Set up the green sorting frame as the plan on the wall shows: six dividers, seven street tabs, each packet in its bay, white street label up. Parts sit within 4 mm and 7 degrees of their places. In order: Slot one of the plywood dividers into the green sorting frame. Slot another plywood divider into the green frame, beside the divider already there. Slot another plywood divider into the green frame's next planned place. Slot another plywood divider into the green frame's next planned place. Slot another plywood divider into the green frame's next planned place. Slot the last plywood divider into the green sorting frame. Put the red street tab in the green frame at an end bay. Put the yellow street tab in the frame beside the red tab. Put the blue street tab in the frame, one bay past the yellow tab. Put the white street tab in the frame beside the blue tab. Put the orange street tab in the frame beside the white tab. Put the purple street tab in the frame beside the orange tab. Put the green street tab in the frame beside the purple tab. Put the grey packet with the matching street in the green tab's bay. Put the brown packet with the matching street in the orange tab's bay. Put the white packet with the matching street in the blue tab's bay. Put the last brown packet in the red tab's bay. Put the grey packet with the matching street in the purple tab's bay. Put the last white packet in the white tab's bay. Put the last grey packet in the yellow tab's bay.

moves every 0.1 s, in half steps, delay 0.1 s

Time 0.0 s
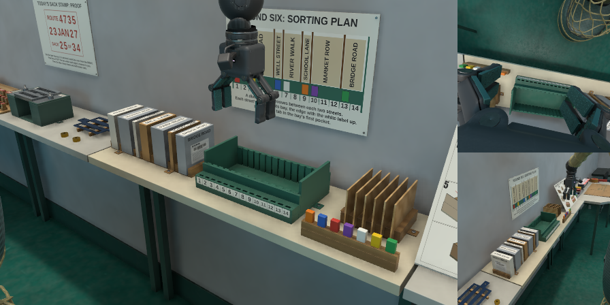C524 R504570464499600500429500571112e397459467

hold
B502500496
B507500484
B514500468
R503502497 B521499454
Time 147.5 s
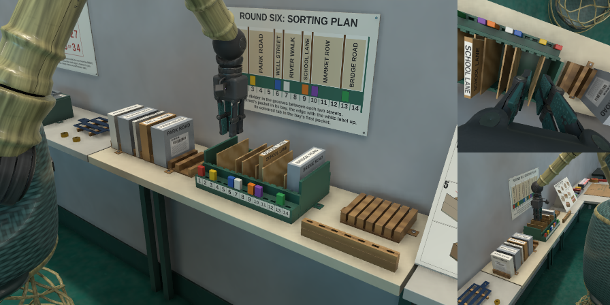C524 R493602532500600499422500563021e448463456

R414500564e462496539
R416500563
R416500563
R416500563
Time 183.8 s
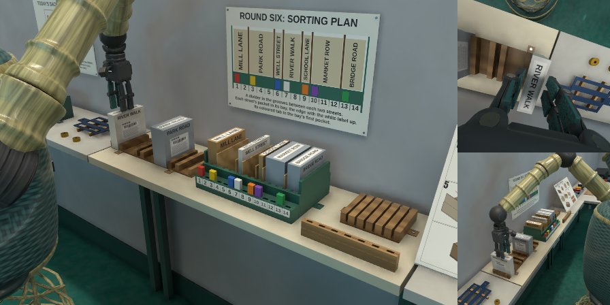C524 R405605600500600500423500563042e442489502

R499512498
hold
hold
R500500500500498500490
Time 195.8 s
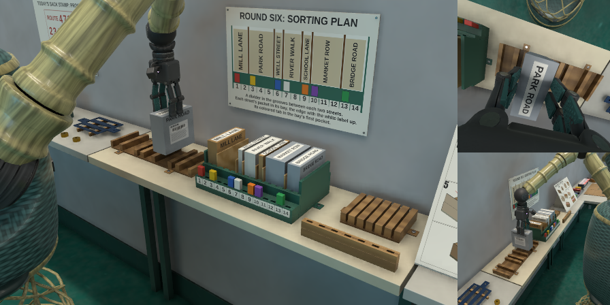C524 R450595564500600500422500563057e476483459

R547412467500500500497e508482432
R565432453498500501497e519492425
R582460442498500501497e529502423
R589482439500500500497e532510422
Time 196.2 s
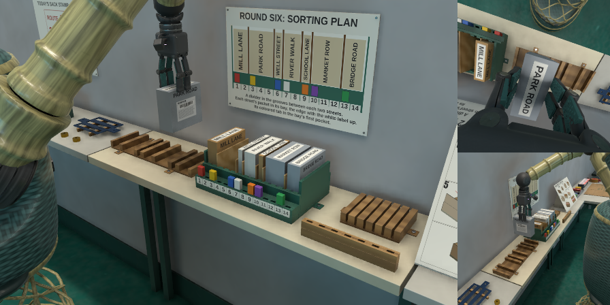C524 R462575555500600499422500563057e480479441

R589494437500500500497e534516425
R590498435e532518426
R592500436e529520429
R591500436e526522433
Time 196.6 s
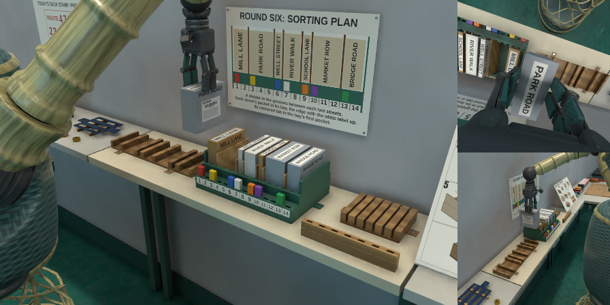C524 R482573541499600500422499563057e487483424

R587498438e523522434
R578502444e518520445
R562506457e515518459
R539516473e512514478
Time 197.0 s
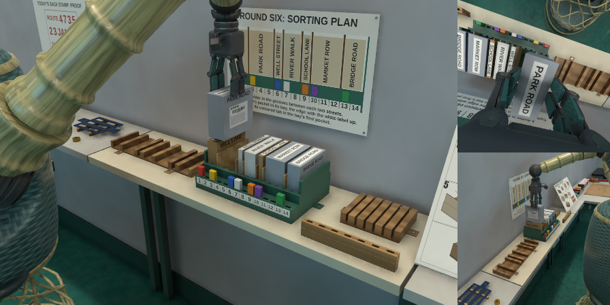C524 R498574530499600500422499563057e491487414

R517528489e508512494
R504534498e509510505
R498530501e508508508
R498522501e504506505
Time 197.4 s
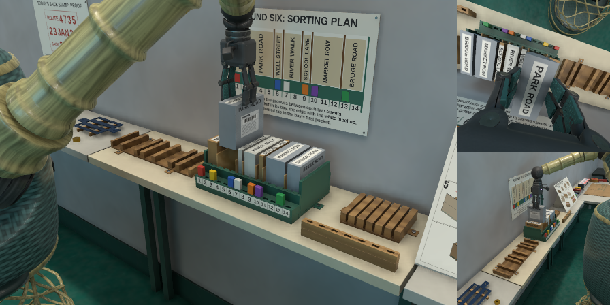C524 R503580526499600499422500563057e494490411

Re503504501
hold
R498498501500500500497
R498500501500500500497
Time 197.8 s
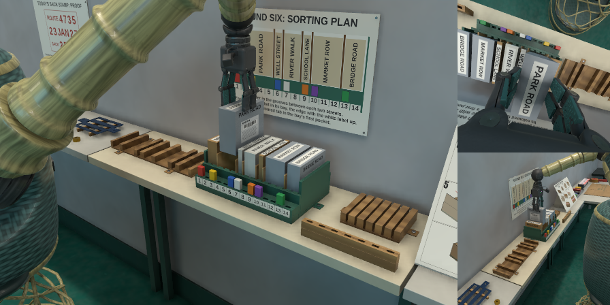C524 R503582526499600499422500563057e494491412

R500498500500500500497
R500498500500500500497
R500498500500500500497
R498498501500500500497
R498498501500500500497
R498498501499500498497
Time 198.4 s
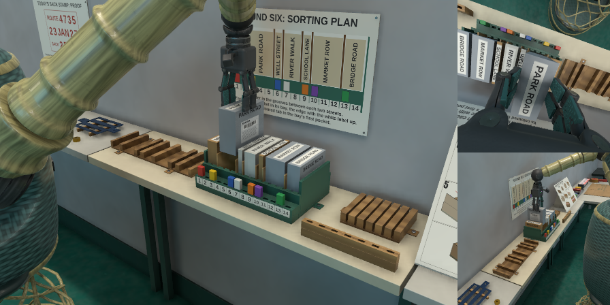C524 R503582526499600499422500563057e494491412

R500498500499500498497
R500498500500500500497
hold
R500502500
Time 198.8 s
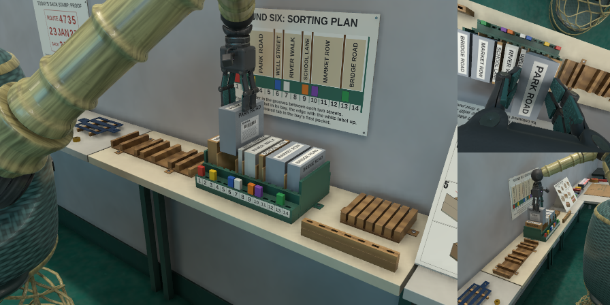C524 R503582526500600499422500563057e494491412

R500506500
R500508500500500500497
R500508500
R500508500
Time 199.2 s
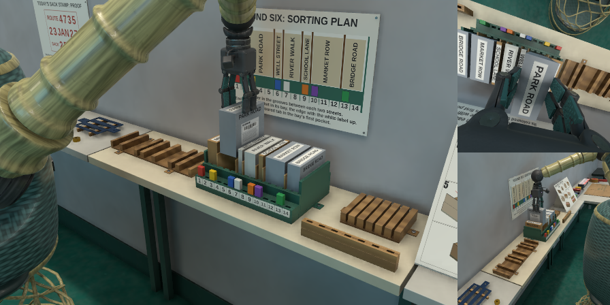C524 R504584526499600499422500563057e494491412

R498506501
hold
hold
hold
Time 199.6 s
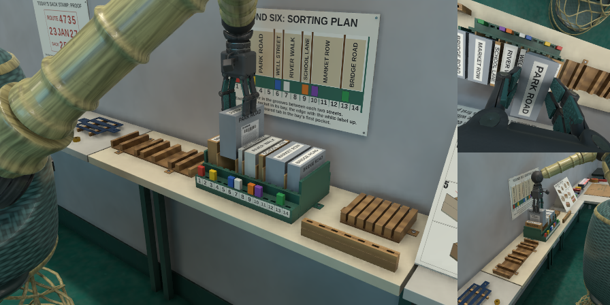C524 R503585526499600499422500563057e494492412

R500510500
R500526500
R500552500500500500497e515520509
R500570500e521526513
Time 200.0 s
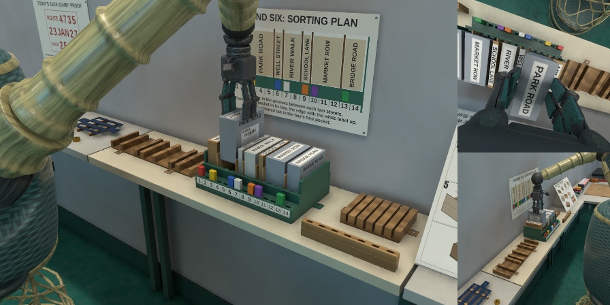C524 R504592526499600499422500563057e496494414

R499570498500500500497e520524516
R497554499500500500497e514516512
R496536500e508512510
R500522500502500499510e504508505
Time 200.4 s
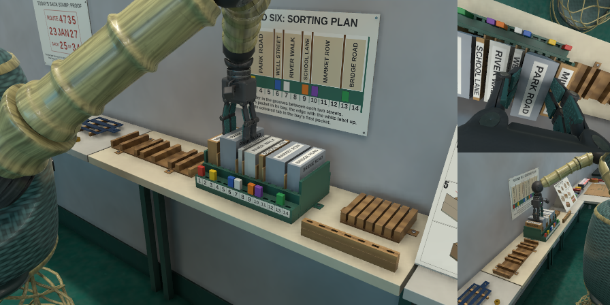C524 R503605526499600499422500563057e499498417

R500512500500500500507e503504501
R498504501500500500500
R498500501
R500496500
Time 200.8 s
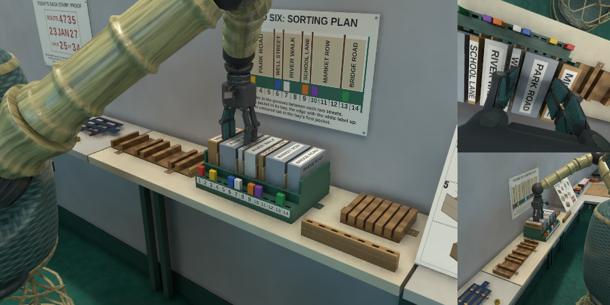C524 R503606526499600499422500563064e500498417

R500488500
R498474501
R497448497e487484484
R495424493e483476475
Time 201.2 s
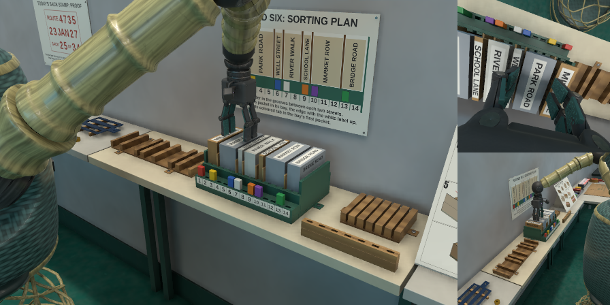C524 R503600526499600499422500563064e498496415

R490408487e477470466
R484400483500500500540e471466462
R481408480500500500540e472470464
R483420481498500501540e476476469
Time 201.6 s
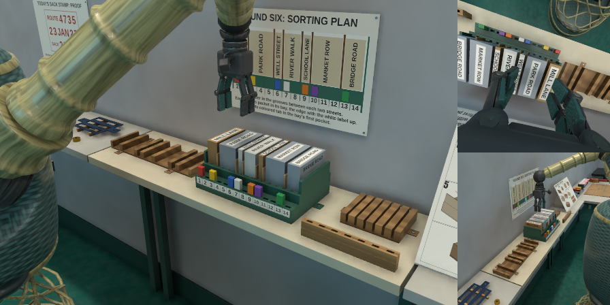C524 R500580522500600500422500563080e492489407

R488442488498500501532e483484479
R493466494
R497486499
hold
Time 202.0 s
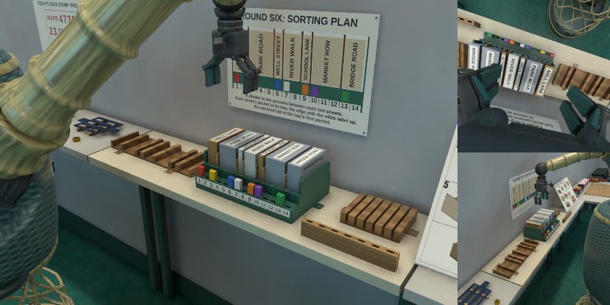C524 R499571520499600499422500563112e490487404

hold
hold
hold
hold
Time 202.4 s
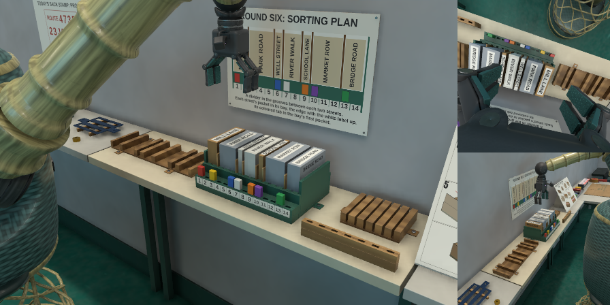C524 R499571520499600499422500563112e490487404

hold
hold
hold
hold
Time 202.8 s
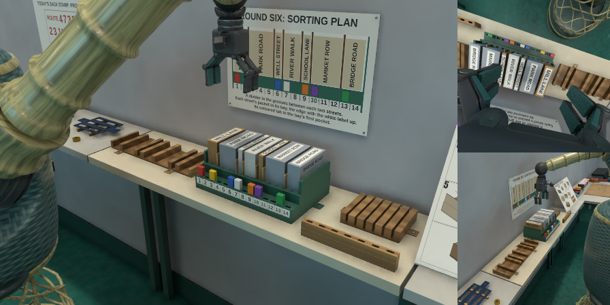C524 R499571520499600499422500563112e490487404

done
